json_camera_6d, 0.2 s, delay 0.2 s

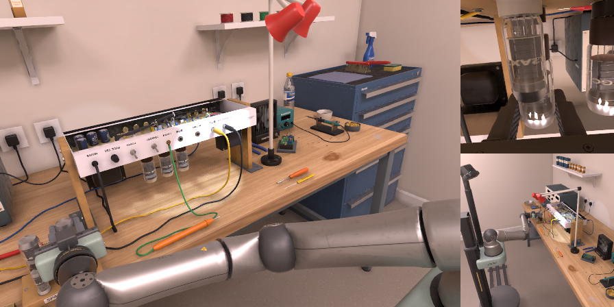R -358 161 619, -57 -31 76, -82 28 -50, 36. Base. Camera 1291, -6 -91 -42
{"arm": {"position": [-0.358, 0.161, 0.619], "rotation": [0.063, 0.909, 0.412, -0.819, 0.283, -0.499], "gripper": 0.036}, "base": [0.000, 0.000, 0.000]}

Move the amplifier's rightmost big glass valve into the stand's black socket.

{"arm": {"position": [-0.357, 0.168, 0.623], "rotation": [0.062, 0.907, 0.416, -0.820, 0.284, -0.497], "gripper": 0.026}, "base": [0.000, 0.000, 0.000]}
